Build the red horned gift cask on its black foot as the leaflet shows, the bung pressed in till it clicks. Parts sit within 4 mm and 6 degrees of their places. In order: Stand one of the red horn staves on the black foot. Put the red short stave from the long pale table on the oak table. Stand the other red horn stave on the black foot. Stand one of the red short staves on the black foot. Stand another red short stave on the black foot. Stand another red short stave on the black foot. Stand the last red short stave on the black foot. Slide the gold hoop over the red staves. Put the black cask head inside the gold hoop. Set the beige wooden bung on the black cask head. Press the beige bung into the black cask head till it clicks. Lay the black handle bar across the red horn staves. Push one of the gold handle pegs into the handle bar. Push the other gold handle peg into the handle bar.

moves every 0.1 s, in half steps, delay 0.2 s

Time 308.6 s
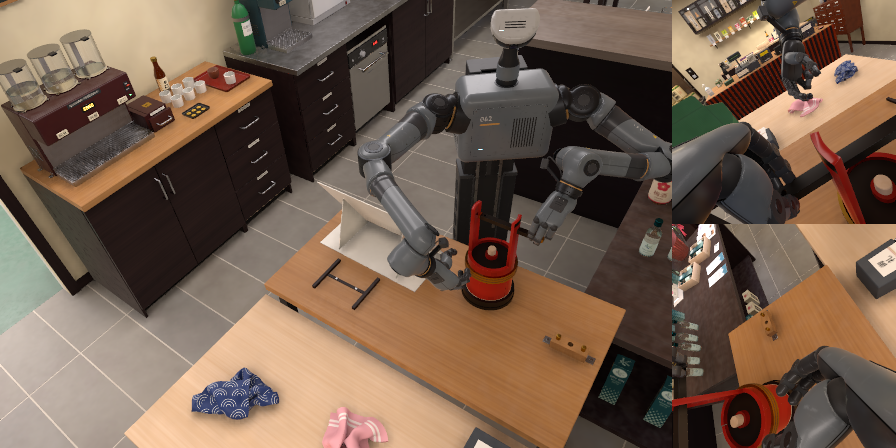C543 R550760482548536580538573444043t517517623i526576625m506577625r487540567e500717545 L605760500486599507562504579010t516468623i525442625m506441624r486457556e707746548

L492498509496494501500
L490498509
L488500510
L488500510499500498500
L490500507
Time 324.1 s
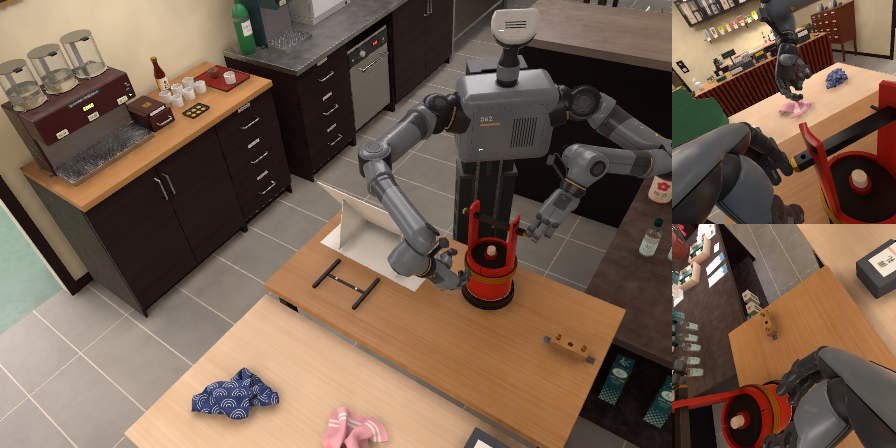C543 R550760482548536580538573444043t517517623i526576625m506577625r487540567e500717545 L607761506479597514563502578032t517477623i526429625m506429624r487460567e711747553

R569518514499476498500 L528500470t500499500i500501500m500501500r500500501
R577520512499470496500 L524516463503502501500r500500501
R570526509499472496500 L519540454
R555530508499478496500 L513562448502502499500i500499500
R529522506499488496500 L509578443499502496500r500500499
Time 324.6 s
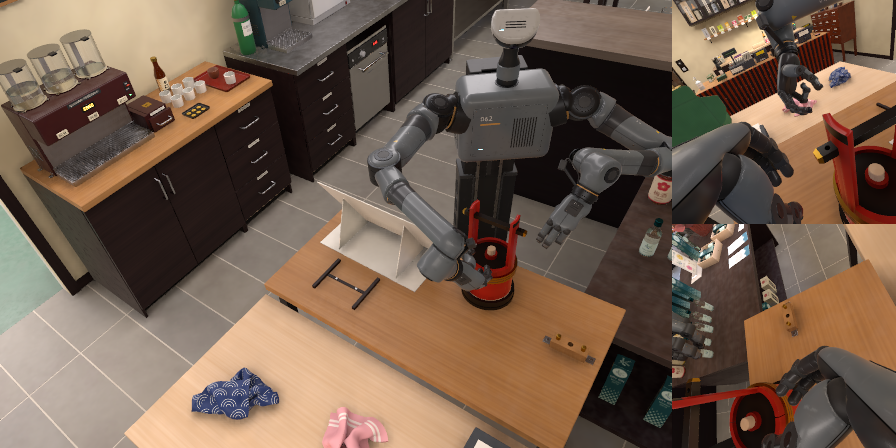C543 R565765485532536588551572452043t517517623i526576625m506577625r487540567e506720540 L613763498479596516563501577028t517475623i526431625m506431624r487460567e712746554

L508586439493502492500t500501500
L507588437493502490500
R498498501 L509588436493502492500
L511586434491500492500
L508580432491500492500
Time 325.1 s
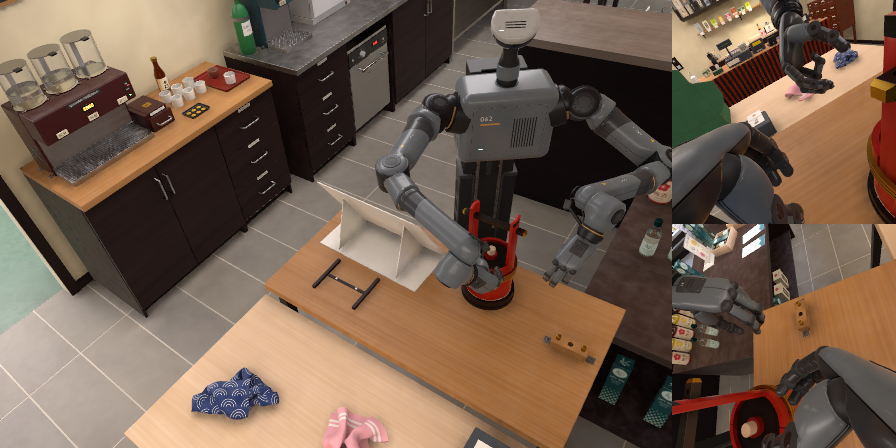C543 R570768486526536590556571456043t517517623i526576625m506577625r487540567e511723537 L616785482485598514565499576030t517476623i526430625m506431624r487460566e708752552

L506570433494498494500
L503560436494496494500
L499552444494496495500
L498544454495496497500
L498526473
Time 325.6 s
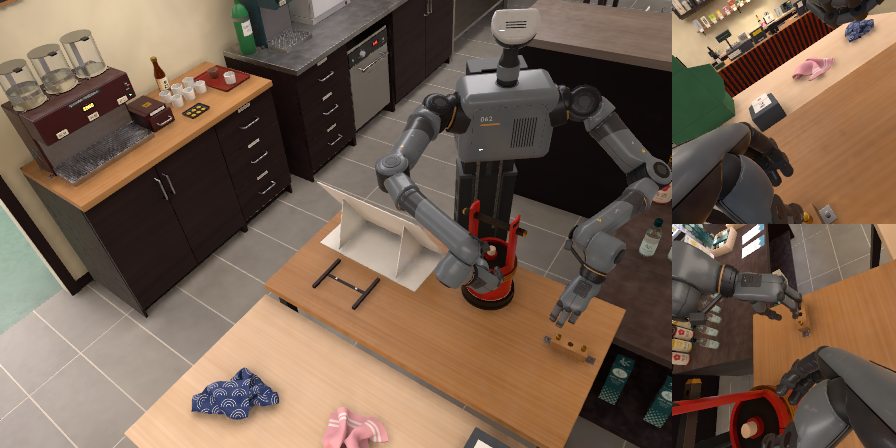C543 R571768486526536590556571456043t517517623i526576625m506577625r487540567e511723537 L618804465491599509565499576030t517477623i526430625m506431624r487460566e698757547

hold
hold
hold
hold
hold
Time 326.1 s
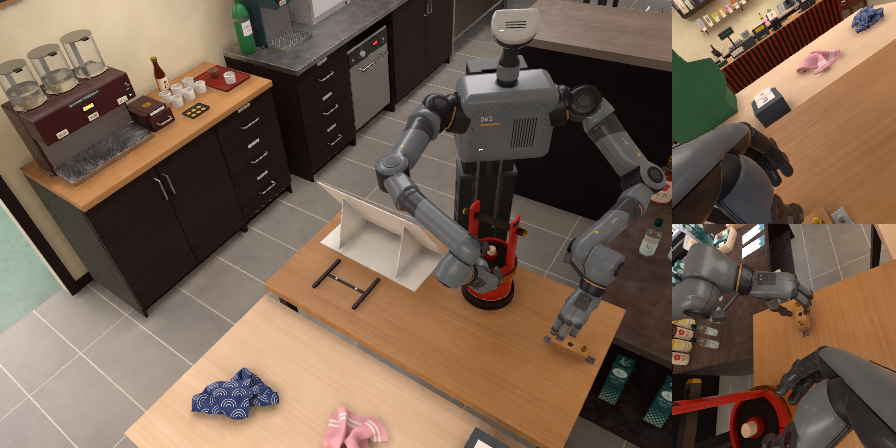C543 R570768486526536590556571456043t517517623i526576625m506577625r487540567e511723537 L618811459492599507563500577030t517477623i526430625m506431624r487460566e693759544

L509530516
L516558531
L515560527
L507548515e502512512
L500540506
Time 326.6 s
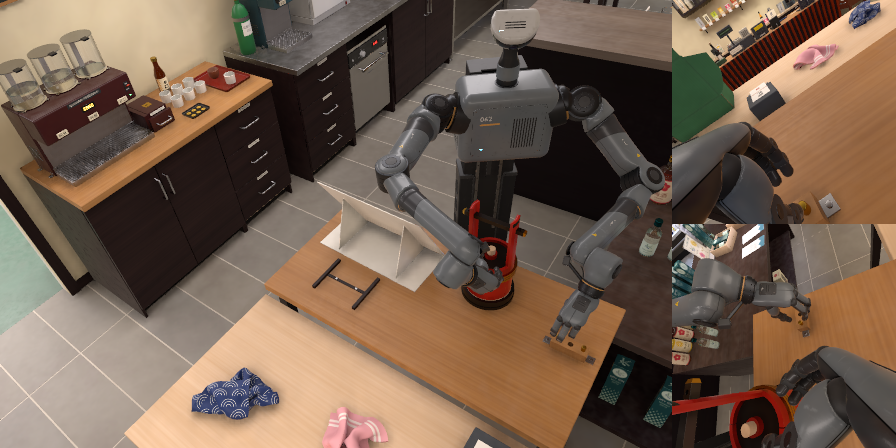C543 R570768486526536590556571456043t517517623i526576625m506577625r487540567e511723537 L620819463492599507563500577030t517477623i526430625m506431624r487460566e694761547

L498530501
L498518501
hold
hold
hold
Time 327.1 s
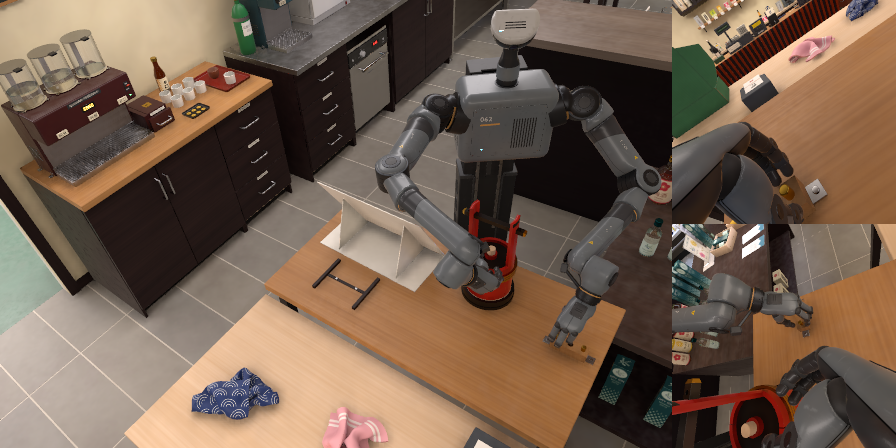C543 R570768486526536590556571456043t517517623i526576625m506577625r487540567e511723537 L620827464492599507563500577030t517477623i526430625m506431624r487460566e694764549

Lt500498500i500503500m500502500
Lt500496500i500505500m500505500
Li499505500
Lt500496500i499506500m500505500
Lt500497500i499506500m500505500
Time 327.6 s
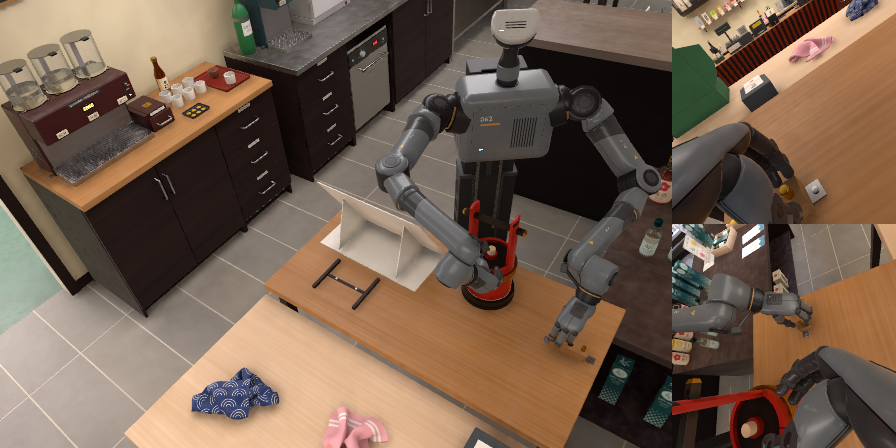C543 R570768486526536590556571456043t517517623i526576625m506577625r487540567e511723537 L620827464492599507563500577024t517474623i525433625m506434624r487460566e694764549

Lt500497500i499506500m500505500
Lt500497500i499506500m500505500
Lt500496500i499506500m500505500
Lt500496500i499506500m500505500
Lt500496500i499506499m500501500
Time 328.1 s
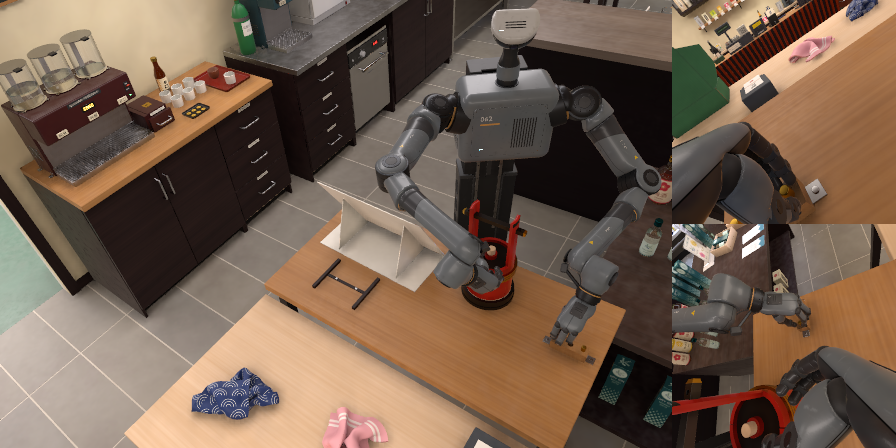C543 R570768486526536590556571456043t517517623i526576625m506577625r487540567e511723537 L620827464492599507563500577012t517470623i524442625m506441625r487460566e694764549

Lt500496500i500501499m500499499
Lt500498500i500504499m500503499
Lt501494498i500506498m500506498r500500498
Lt501492497i499507498m500507498r500500497
Lr500500497
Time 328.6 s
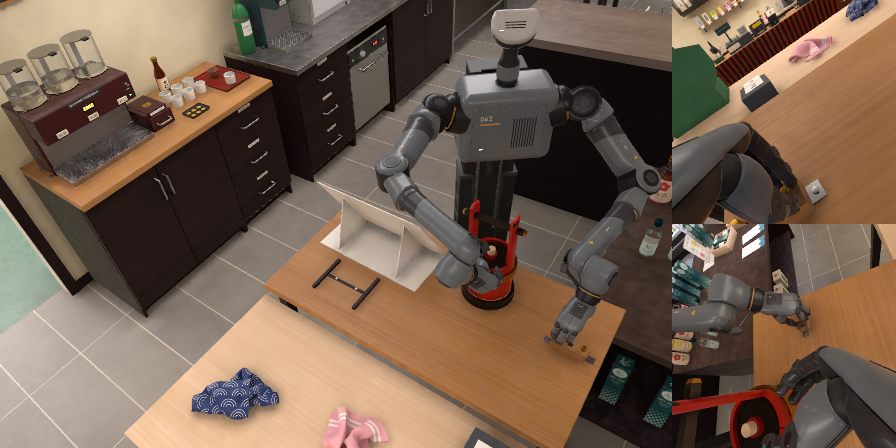C543 R570768486526536590556571456043t517517623i526576625m506577625r487540567e511723537 L620827464492599507563500577006t517466624i524445625m506443625r487460566e693764549

Lt501491497i499507497r500500497
Lt501489497m500506497r500500497
Lm500507497r500500497
Li499507498r500500497
L501498502
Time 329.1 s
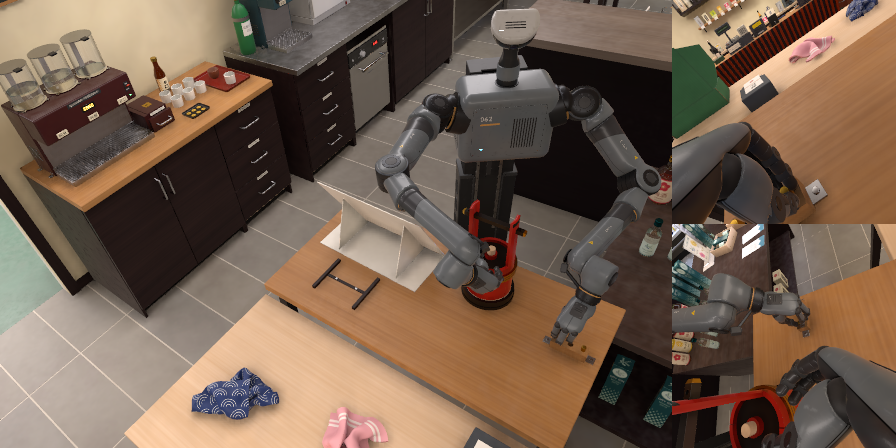C543 R570768486526536590556571456043t517517623i526576625m506577625r487540567e511723537 L620827464492599507563500577004t517465623i524447625m506444625r487460561e693764549

L501488502t501489496r500499497
L501474502
L501462502t501488496i499508497m500509496
L499454503r500499499
L493442504500496500500
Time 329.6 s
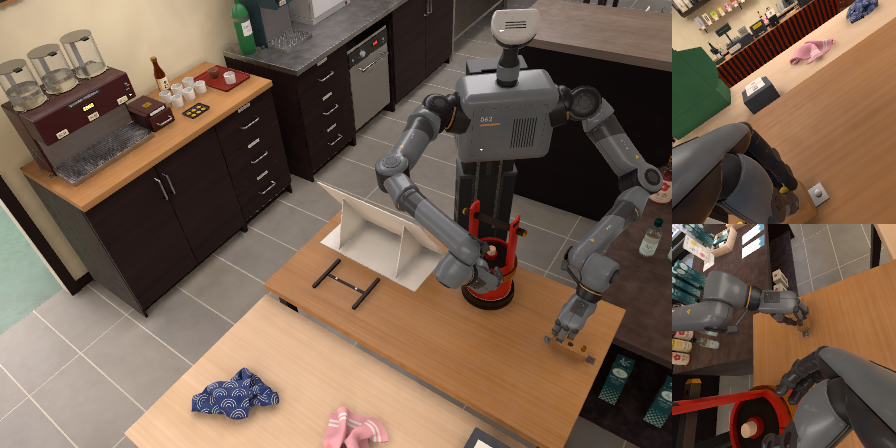C543 R570768486526536590556571456043t517517623i526576625m506577625r487540567e511723537 L620823464492599507563500577003t517465623i524447625m506444625r487459557e694763549

L484428509499492503500
L479416519501488502500
L477406532503484503500
L478400545506484505500
L485400551508486506500e521478500
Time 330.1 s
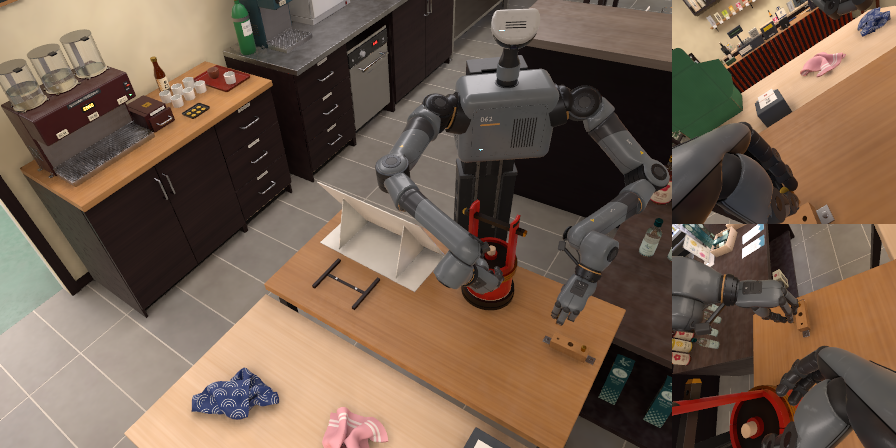C543 R570768486526536590556571456043t517517623i526576625m506577625r487540567e511723537 L616804467490599506557501582003t517465623i524448625m506444625r487458557e698760549

Re500492500 L488402554509488508500e520474498
L489402558509490508500
L488404561508492506500
L486406561508492506500
L479408561
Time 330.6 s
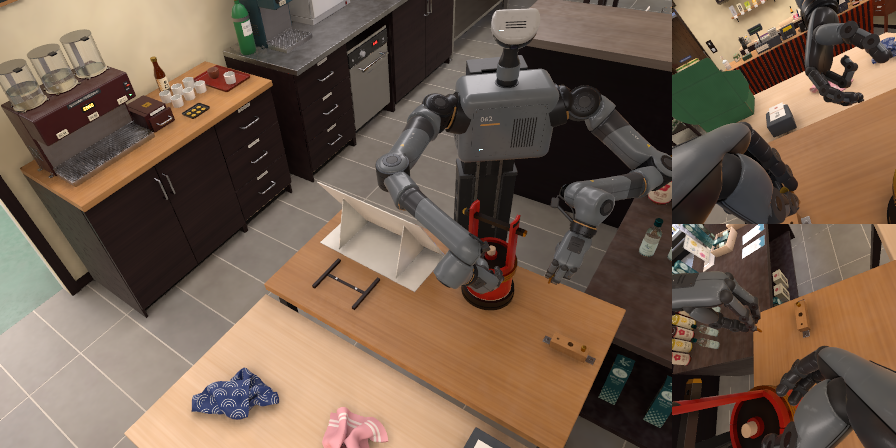C543 R570768486526536590556570456043t517517623i526576625m506577625r487540567e511722537 L612779480483598510547499588003t517465623i524448625m506444625r487458557e703755550

L475414560
L473426555
L471438547
L469452541
L469464535
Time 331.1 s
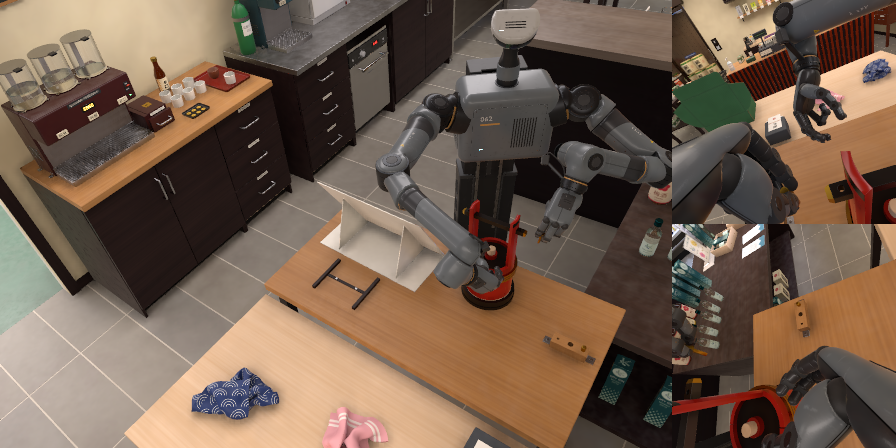C543 R570768486526536590556571456043t517517623i526576625m506577625r487540567e511722537 L607755497480597512544498590003t517465623i524448625m506444625r487458557e703749545

L481480519
L494494506
hold
hold
L496502501504494501500
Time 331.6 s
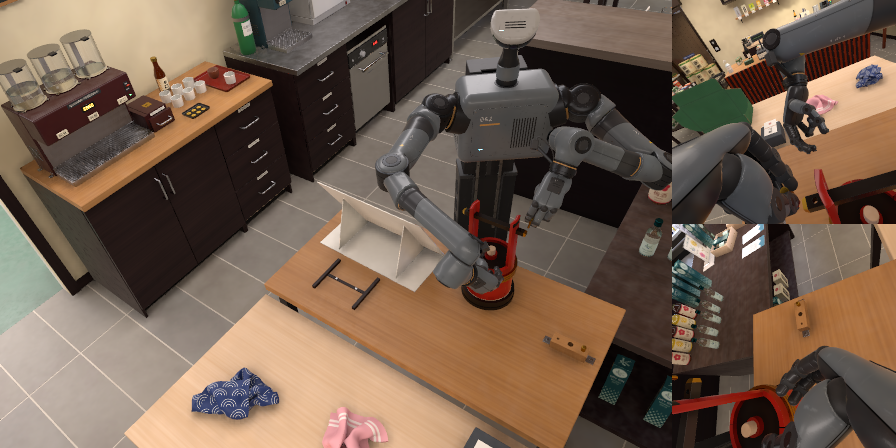C543 R570768486526536590556571456043t517517623i526576625m506577625r487540567e511722537 L601747504480597513544497590003t517465623i524448625m506444625r487458557e698746540

L490506503508488500500
L489508504508486500500
L488508502508484500500
L490508503508484500500
L490506503506486500500
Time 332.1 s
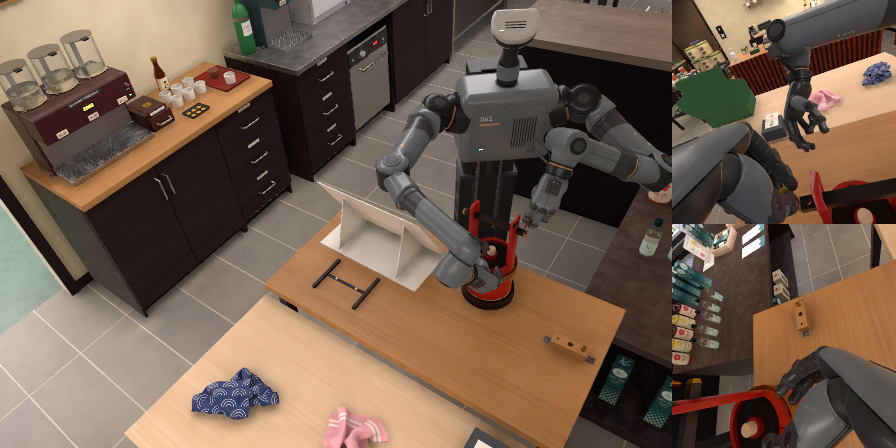C543 R570768486526536590556571456043t517517623i526576625m506577625r487540567e511722537 L599748504479596516536492593003t517465623i524448625m506444625r487458557e696746538

L494504502504492499500
hold
hold
L499500503
L497502503502500499500
L497504503
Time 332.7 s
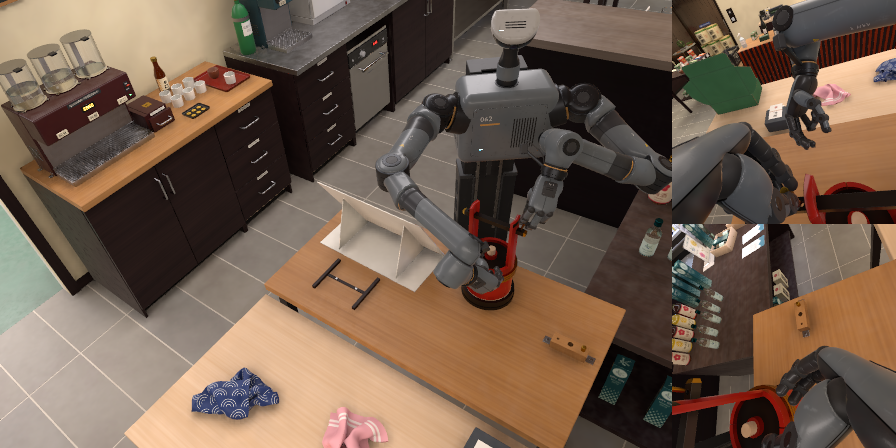C543 R570768486526536590556571456043t517517623i526576625m506577625r487540567e511722537 L597749505478596519528488595003t517465623i524448625m506444625r487458557e693746537

L499504503
L501506502
L500506500
hold
hold
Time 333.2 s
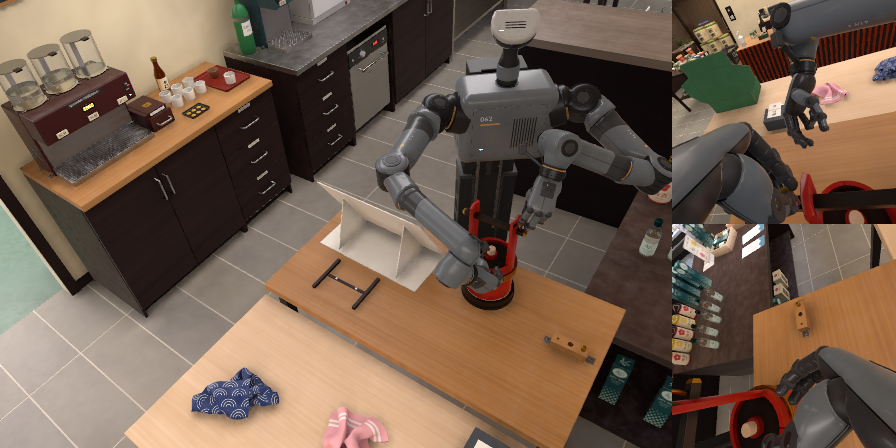C543 R570768486526536590556571456043t517517623i526576625m506577625r487540567e511722537 L597751506478596519528487595003t517465623i524448625m506444625r487458557e693746537

hold
L502500499
L504502499
L504502499
L502502499
L499504503497500497500
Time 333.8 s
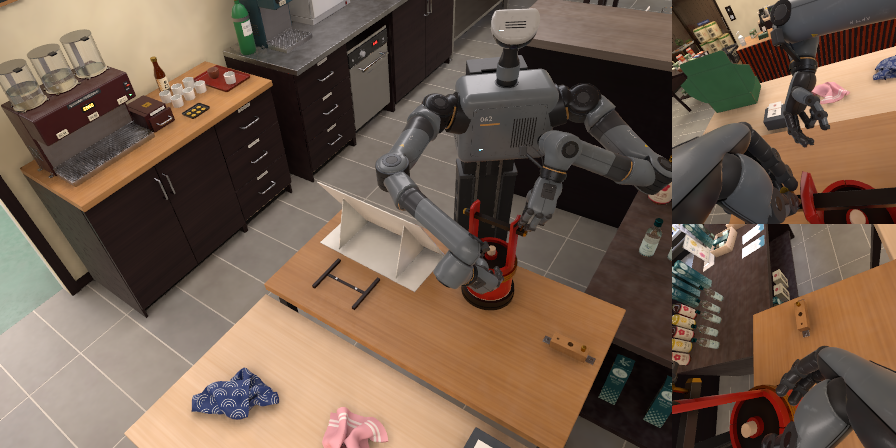C543 R570768486526536590556571456043t517517623i526576625m506577625r487540567e511722537 L597751505479596519528487595003t517465623i524448625m506444625r487458557e693746537

L495504504494500494500
L495504504493500492500
L497504503495500491500
L497506503496500493500
L497508503496500495500
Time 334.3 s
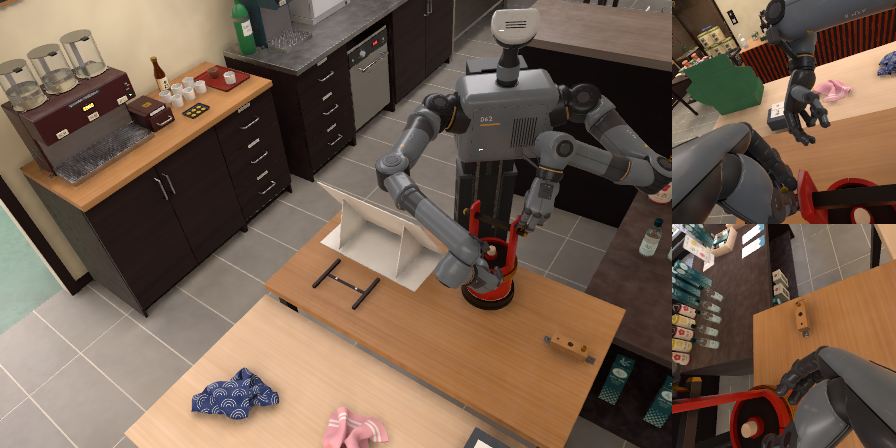C543 R570768486526536590556571456043t517517623i526576625m506577625r487540567e511722537 L597753506483597516527489596003t517465623i524448625m506444625r487458557e692746536

L499510503496500495500
L499510503496500495500
L499512503496500495500
L498512501497500497500
L498508501
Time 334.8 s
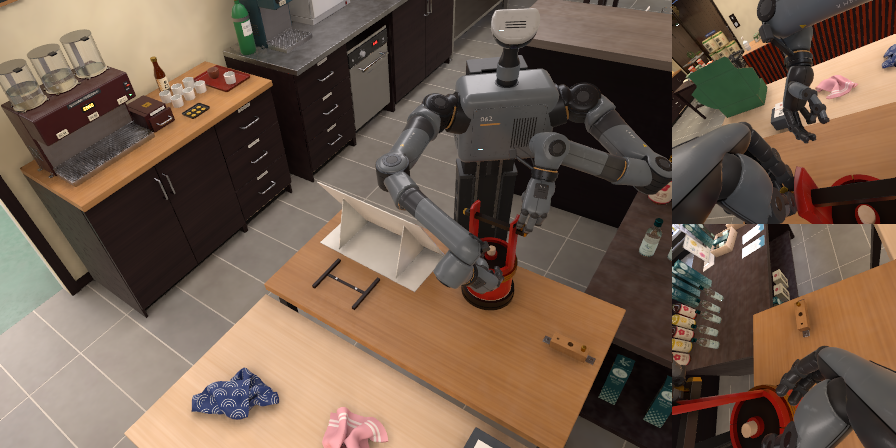C543 R570768486526536590556571456043t517517623i526576625m506577625r487540567e511722537 L596754506488599512527492596003t517465623i524448625m506445625r487458557e691744535

hold
hold
hold
R474494504 Lt501494498i500503499m500504498
R447492510 L500500500t500501500i500501500m500501500
R435498520497494490500 Li500499500m500499500
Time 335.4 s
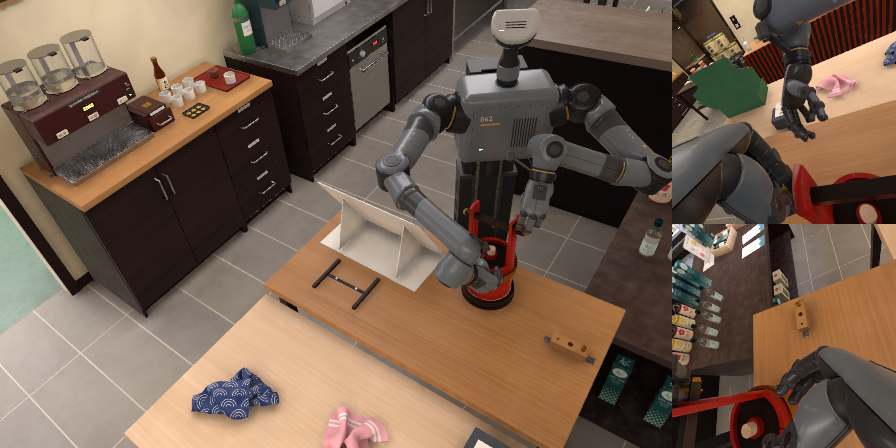C543 R570768486526536590556571456043t517517623i526576625m506577625r487540567e511722537 L596756506489599511527493596003t517465623i524448625m506444625r487458557e691745535

R435504533494488481500 Lt500501500i500498500m500498500
R432510542490484474500 Lt500501500i500497500m500497500
R425514549484482469500e447508550 L502496499t500502500i500497500m500497500
R424516553482482468500e446504557 L505484496t500509500i501487499m500490499r500501504
R427516554480484469500e450504555 L511468495499500498500t500512500i501485499m500489499r500502506
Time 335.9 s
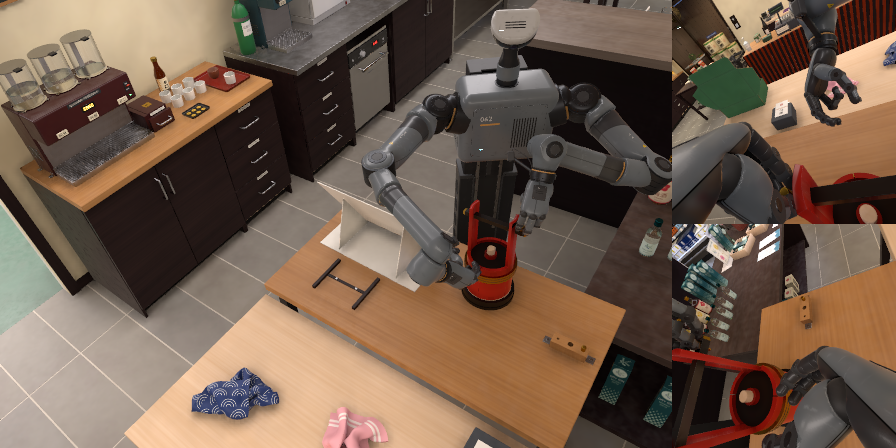C543 R556768492524537590564563457043t517517623i526576625m506577625r487540567e500724545 L596756506489599511527493596007t517468623i524446625m506442625r487458557e691745535

R435518552476486472500 L514456491t500509500m500491500r500502506
R443518547475488474500 L518454484499502498500t500502500r500501506
R457524543479492481500 L530476463496508495500t500498500r500500504
R470528537486496490500 L543504443492514488500
R484518522494498495500 L550532432489516487500r500500501
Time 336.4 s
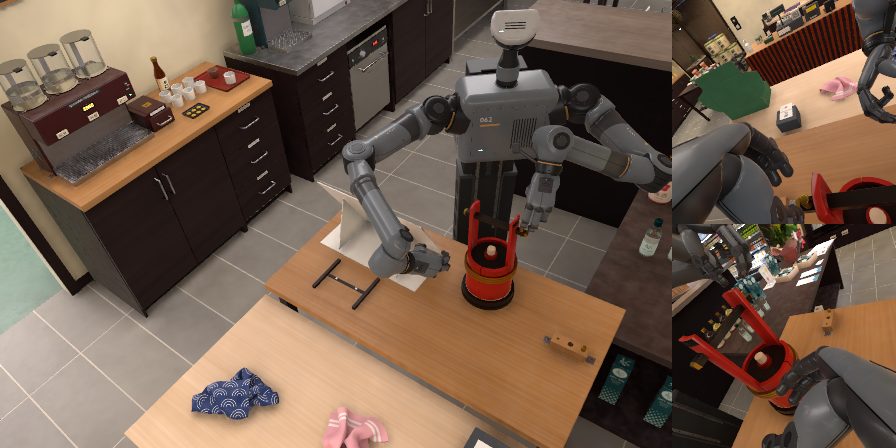C543 R535774507523550583586530459043t517517623i526576625m506577625r487540567e487725561 L599747504490599510527493596032t517479623i526430624m506430625r487460564e691741533

L553552429489516487500r500500501e540498527
L554566431492512488500
L548572433491508490500
L543578436491506490500
L540580439493502492500
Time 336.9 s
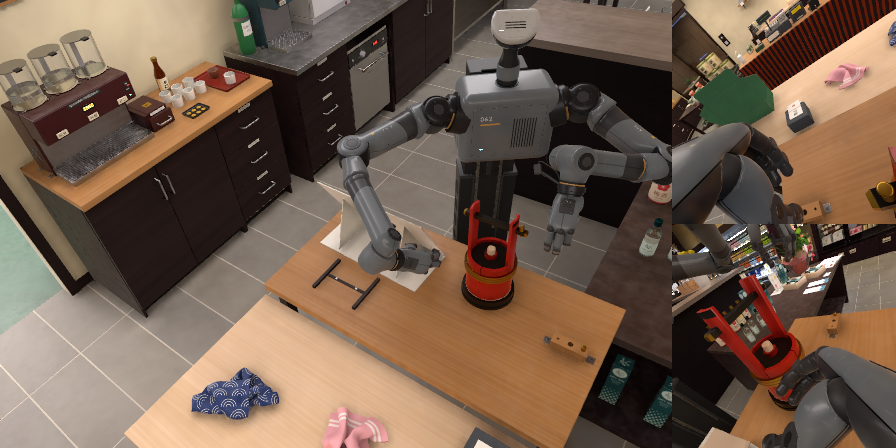C543 R530778512524554581588522459043t517517623i526576625m506577625r487540567e484724566 L613757485503600503539496592030t517476623i526430624m506430625r487460566e700740539

L537582438494500494500
L533584439492500494500
L530588442494498494500
L528586447494498494500
L524580455
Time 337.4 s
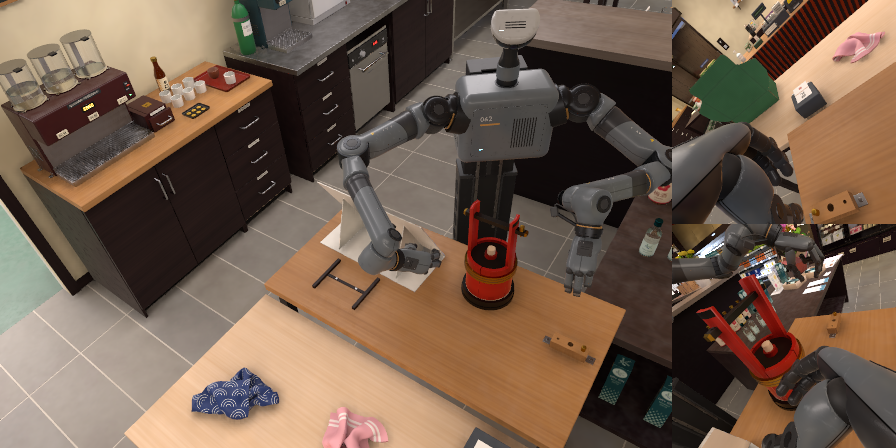C543 R530778512524554581588523459043t517517623i526576625m506577625r487540567e484724566 L624779468511599496542499591030t517476623i526430624m506430625r487460567e702746543

L520576462
L514570472
L510562480e490516503
L505538490
hold
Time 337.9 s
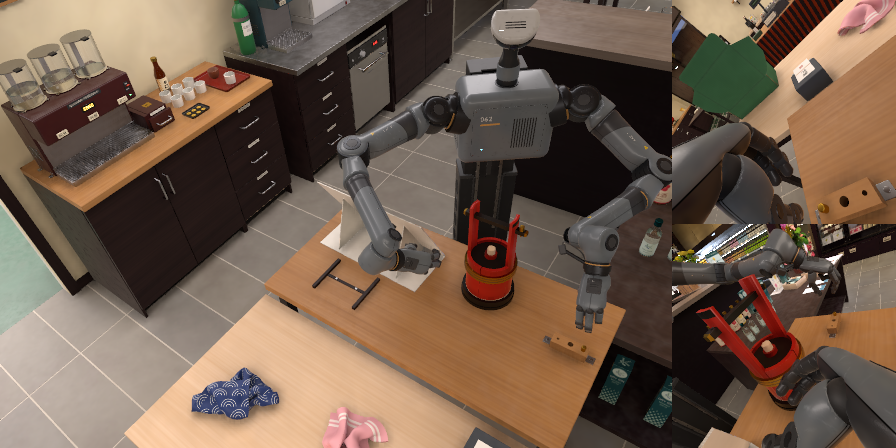C543 R530778512524554581588523459043t517517623i526576625m506577625r487540567e484724566 L631801456515599494541499591030t517476623i526430624m506430625r487460567e699753544

hold
hold
hold
hold
L503542497
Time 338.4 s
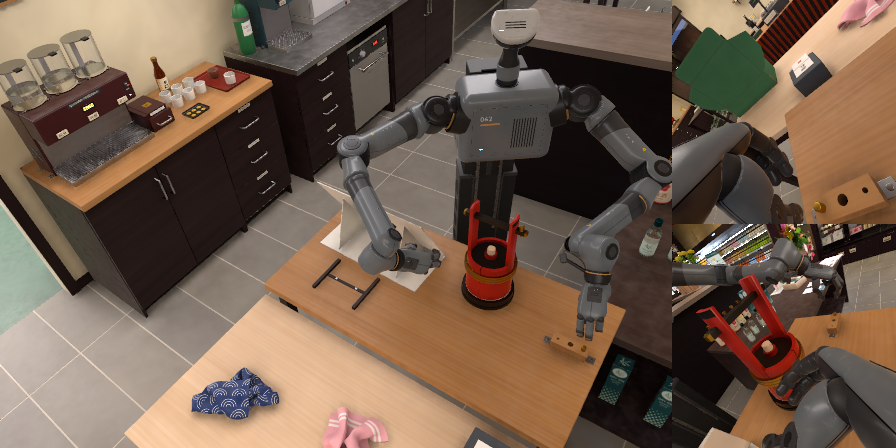C543 R530778512524554581588523459043t517517623i526576625m506577625r487540567e484724566 L631806454514599494541500591030t517476623i526430624m506430625r487460567e698754544

L505580496
L506582498
L508564498
L506550498
L504536499
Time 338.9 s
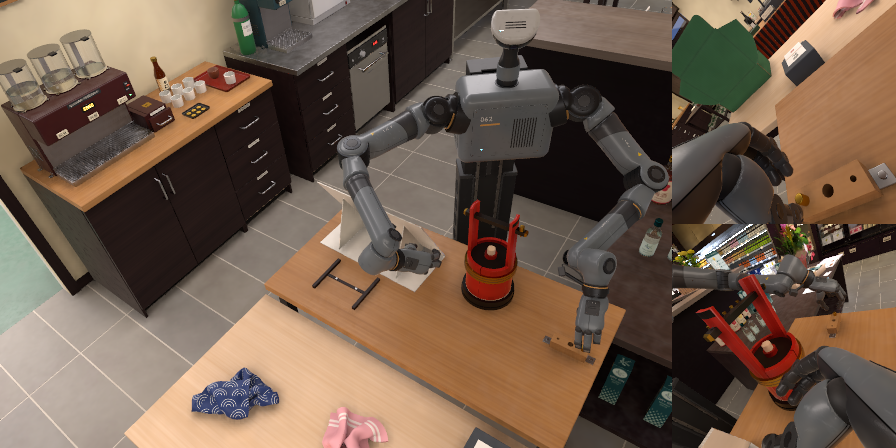C543 R530778512524554581588523459043t517517623i526576625m506577625r487540567e484724566 L632820454514599494541499591030t517476623i526430624m506430625r487460567e695758546

L500518500
hold
L500500500
hold
Lt500498501i500501501m500503500
Lt500496501i500503501m500505500
Lt500495500i500504500m500505500
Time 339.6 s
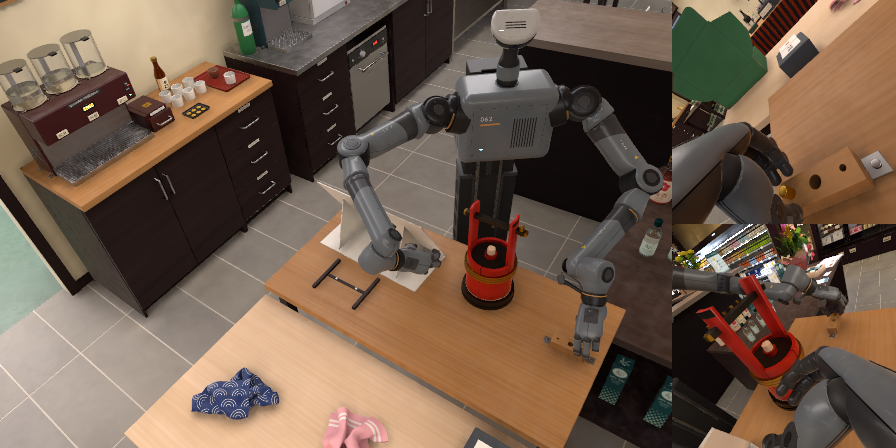C543 R530778512524554581588523459043t517517623i526576625m506577625r487540567e484724566 L633827453514599494541500591030t517476623i526430624m506430625r487460567e693761547

Lt500493500i499506500m500505500
Lt500494500i499506500m500505500
Lt500495500i499505500m500505500
Lt500494500i499506500m500506500
Lt500494500i500501500m500506500
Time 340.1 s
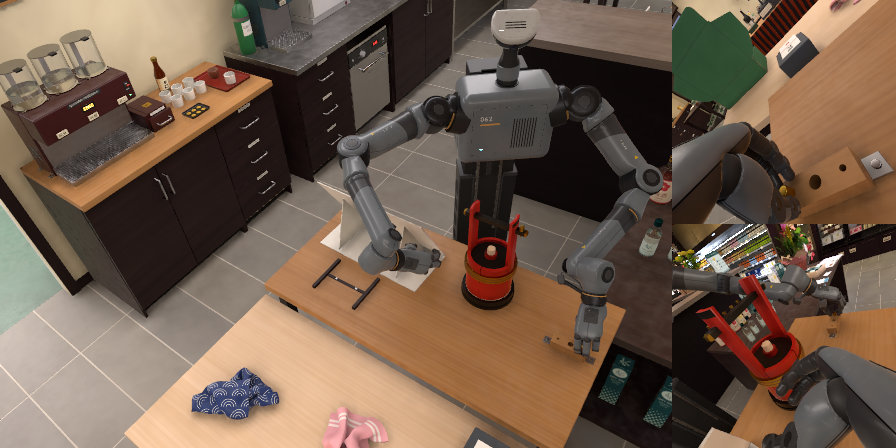C543 R530778512524554581588523459043t517517623i526576625m506577625r487540567e484724566 L633827453514599494541500591015t517468624i525437625m506438625r487460567e693761547

Lt500494499i500501499m500506499
Lt500496498i500505498m500502498
Lt501491496i499507498m500504497r500500498
Lt501490497i499507499r500500497
Lt500495499i500502500
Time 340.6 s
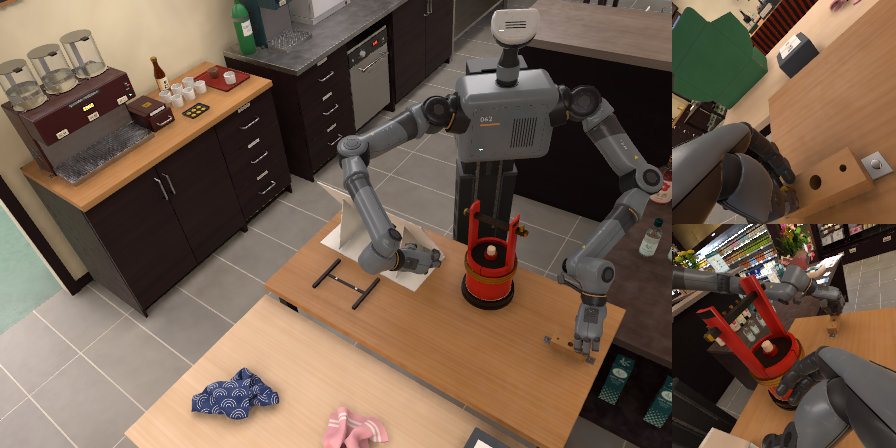C543 R530778512524554581588523459043t517517623i526576625m506577625r487540567e484724566 L633827453514599494541500591007t517464624i525441624m506441625r487460567e693761547

Lt500495499i500502500m500505498r500500497
Lt500493498i500502499m500506498r500500497
Lt500492497r500500497
Lt500491497i500503499m500506498r500500497
L500498500m500507497r500500497
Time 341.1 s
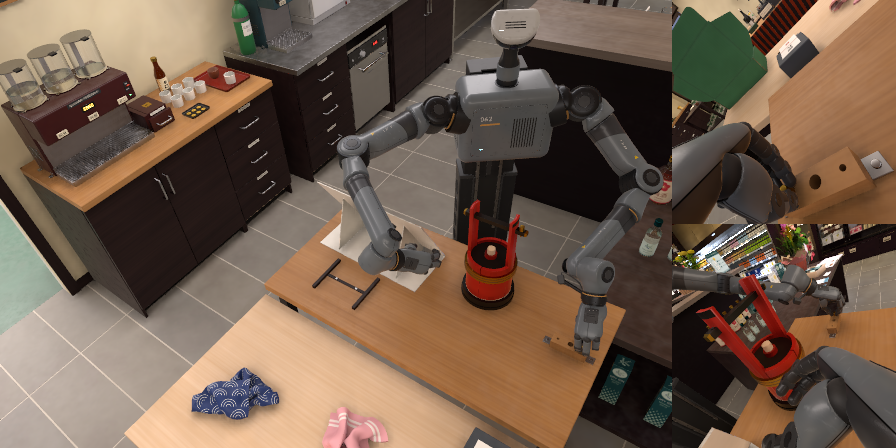C543 R530778512524554581588523459043t517517623i526576625m506577625r487540567e484724566 L633827453514599494541500591004t517463624i524444624m506441625r487460562e693761547

L501488502t500491497
L501474502r500499498
L500464500i500503499e513482494
L498456501t500490497r500499499e512478492
L490446503r500499499e510478491
